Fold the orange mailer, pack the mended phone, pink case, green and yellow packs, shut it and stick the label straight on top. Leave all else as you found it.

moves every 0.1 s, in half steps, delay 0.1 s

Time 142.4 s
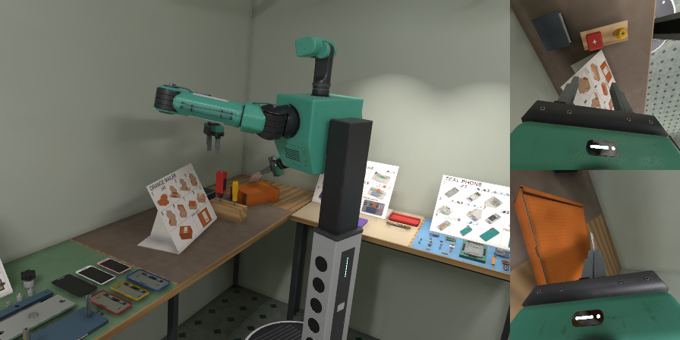C515 R520654827426554541465418546000e631575837 L457610749500600499560500420060e421542664

R502520494
R505524493
R507526492501500503500
R509528488503500503500e493524495
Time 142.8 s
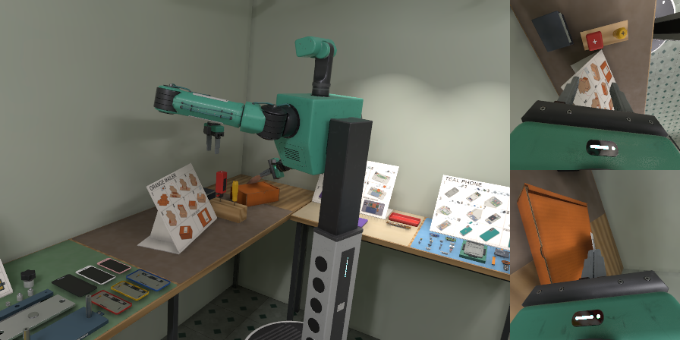C515 R520659826426554541466418545000e631579836 L457610749500600499560500420060e421542664

R512532485505500504500e493526495
R514536482507500505500
R514534482509500505500
R512530485509500505500
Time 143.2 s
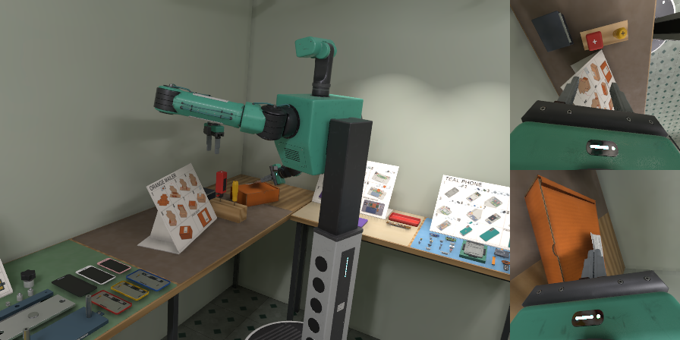C515 R523666822425550543468415542000e630586834 L457610749500600500560500420060e421542664

R510526491
R505518493501500503514
R502510494500500500500
hold
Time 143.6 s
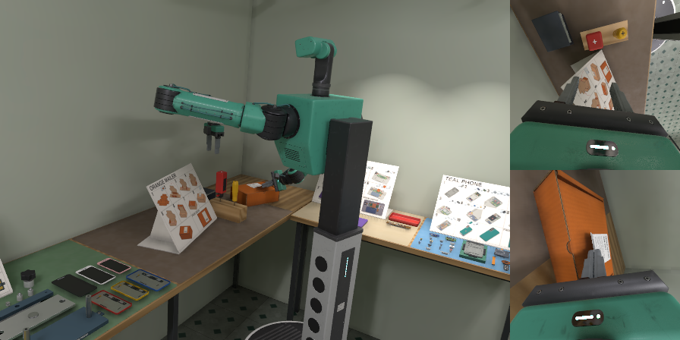C515 R524671821423547544470413539003e630590833 L457610749500600500560500420060e421542664

hold
R504498495
R517494479
R532488463e513498499
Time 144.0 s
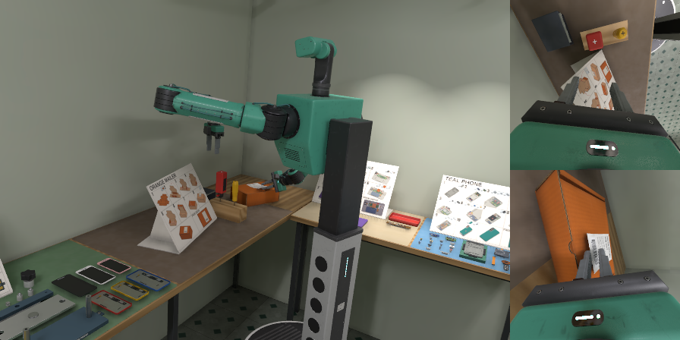C515 R524672820424547544470413539014e631590833 L457610749500600499560500420060e421542664

R538472452496500499500e521486502
R535458454495500496500e525478503
R522470472497500497500
hold
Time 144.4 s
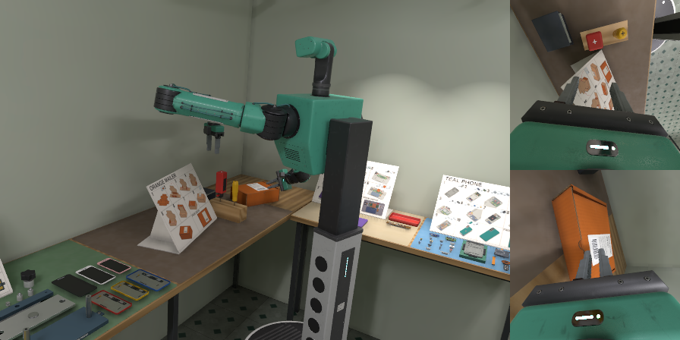C515 R532665810425549543468415542014e636587833 L457610749500600500560500420060e421542664

R500498500
hold
hold
hold
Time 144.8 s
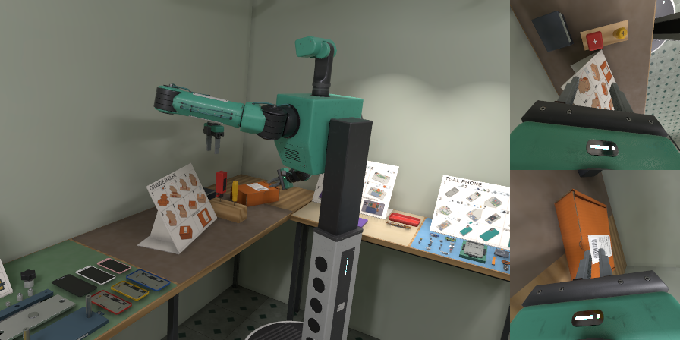C515 R532665810425550543468415542014e636587833 L457610749500600499560500420060e421542664

R501498496
R501498496
R501498496
hold
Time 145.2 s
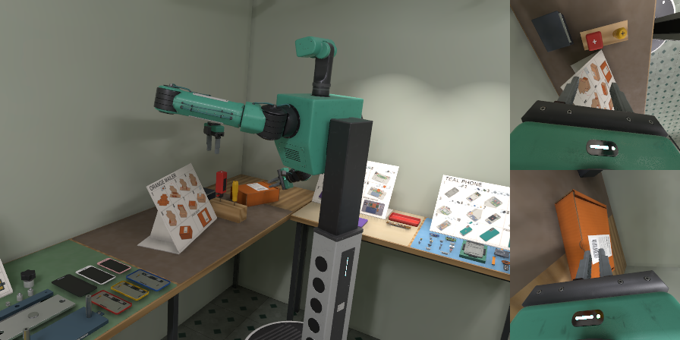C515 R532665810425550543468415542014e636587833 L457610749500600499560500420060e421542664

R501498498
hold
R496500505494500493500
R488504515486504480500
R482506519481506471503
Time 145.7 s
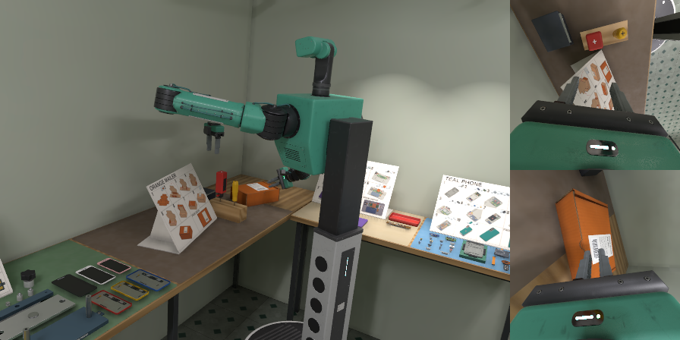C515 R531666812429557541463420547014e634585834 L457610749500600500560500420060e421542664

R479504520479506471500
R481504521479506471500e445450520
R484504519480506469500e439444519
R484504519478506468500e434442515
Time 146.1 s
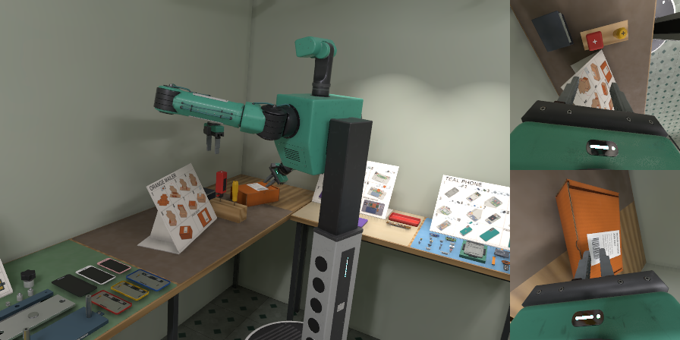C515 R526667817446577534449438560017e623574838 L457610749500600499560500420060e421542664

R482504519477506470500e434444511
R481502521479506471500e440454507
R484502519480506469503e445470502
R486500518478506468500e444470500
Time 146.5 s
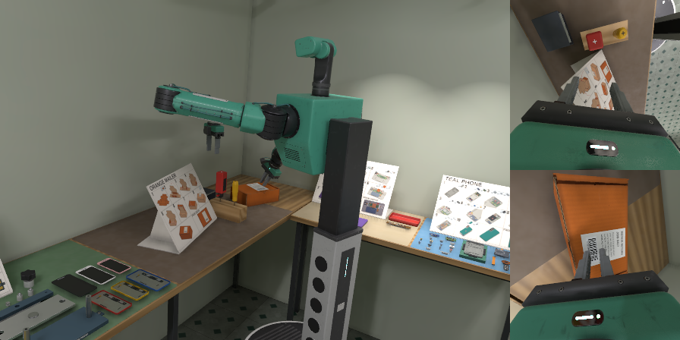C515 R523668822464590524442458570017e613566840 L457610749500600499560500420060e421542664

R486500518478506468500e437468497
R485500518478506468500
R485500518477506470500
R486508514482506476500
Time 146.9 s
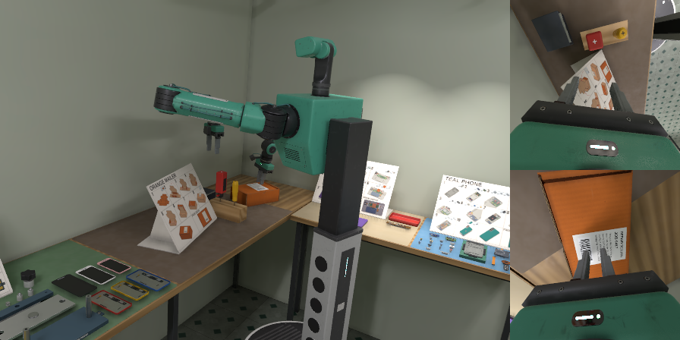C515 R519669826487599509438485577020e601560839 L457610749500600499560500420060e421542664

R490524509486504482500
R497534503492502488500
R500530500498502495500
R503520499
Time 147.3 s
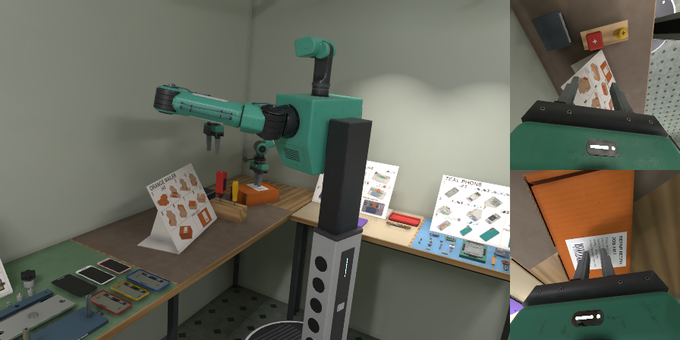C515 R517675828500600499439500579020e592565838 L457610749500600499560500420060e421542664

R503508499
R503498499500500500520
R503486499
R502482501500500500533
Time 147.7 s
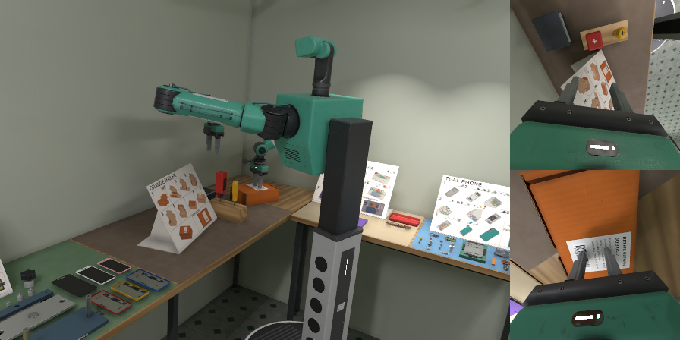C515 R517675828500600500439500580040e592565837 L457610748500600500560500420060e421542664

R503486499
R503494499500500500523
R503502499
R503510499
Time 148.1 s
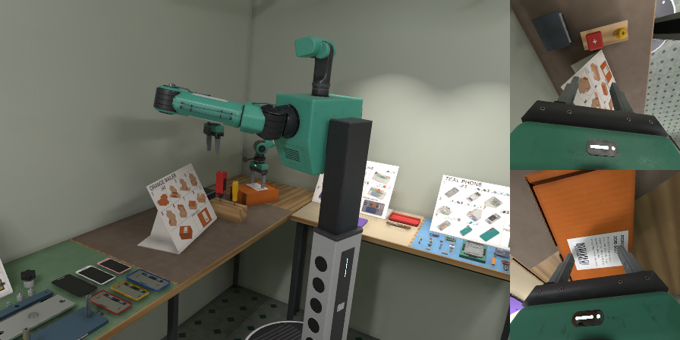C515 R517673829500600500439500580084e592564838 L457610749500600500560500420060e421542664

R503516499e491510496
R501514498e491508496
Re494506498
hold
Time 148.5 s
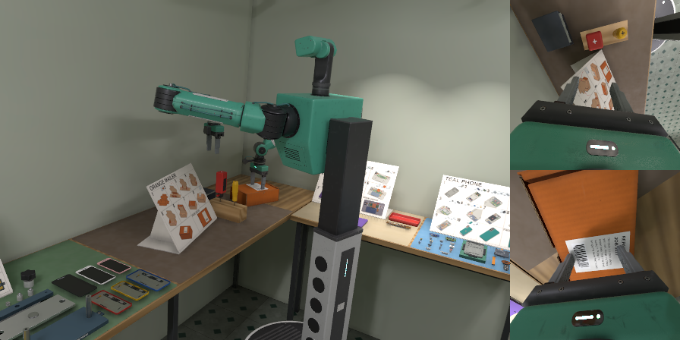C515 R517675829500600500440500580084e592565837 L457610748500600500560500420060e421541664

hold
hold
R504458500
R512410502498500499509e531448510
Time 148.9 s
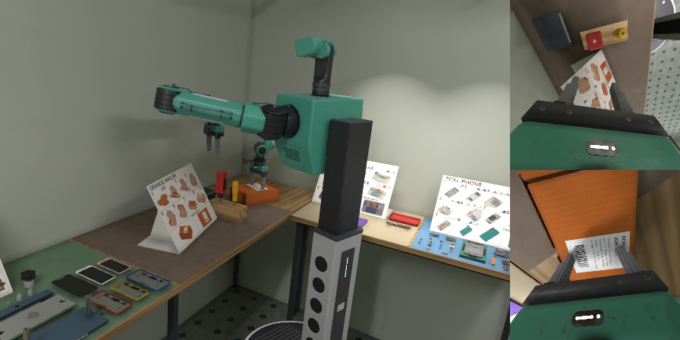C515 R517672829500600500439500580084e593563838 L457610749500600499560500420060e421542664

R526380510e549428512 Le500498504
R543378517500500500511e565426510
R552380520e571438506
R550386521e570444502
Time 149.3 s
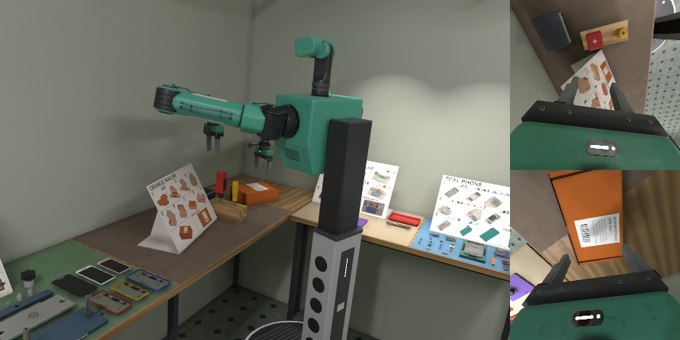C515 R523650832499600500440499580100e602551840 L457610748500600500560500420060e421542664

R531428514
R511476504
hold
hold
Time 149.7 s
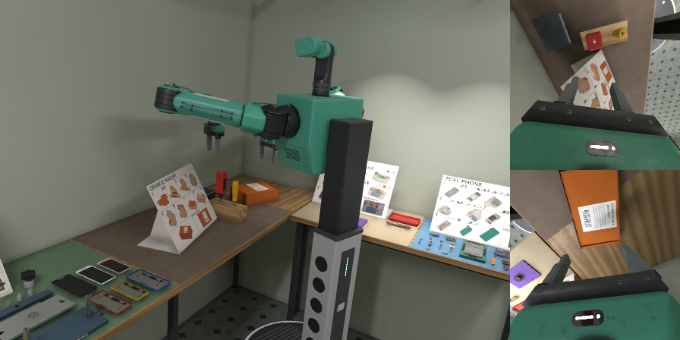C515 R528638834500600500440500580100e613543840 L457610749500600499560500420060e421541664

hold
hold
hold
R503498497
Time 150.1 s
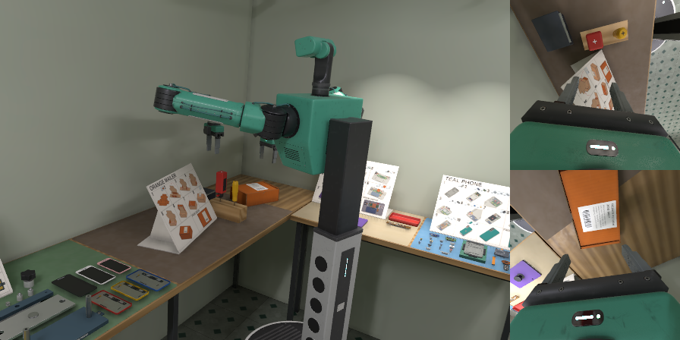C515 R529638834500600500440500580100e613543840 L457610749500600500560500420060e421541664

hold
hold
hold
hold
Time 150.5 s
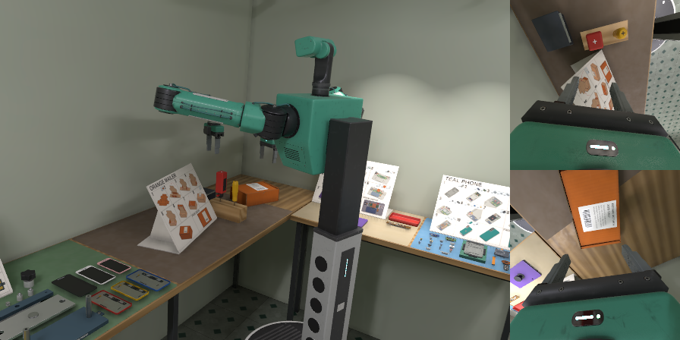C515 R529638834500600500440500580100e613543840 L457610749500600499560500420060e421541664

hold
hold
hold
hold
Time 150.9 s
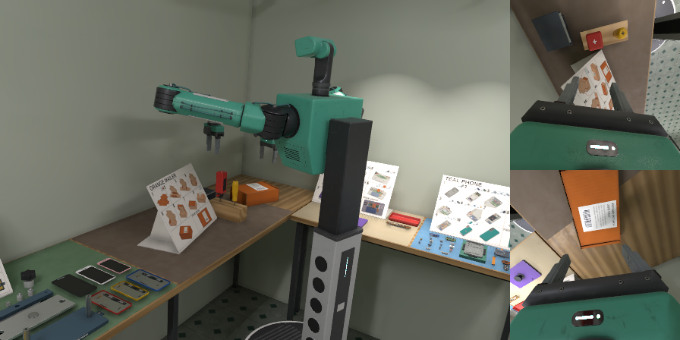C515 R529638834500600500440500580100e613543840 L457610749500600500560500420060e421541664

done
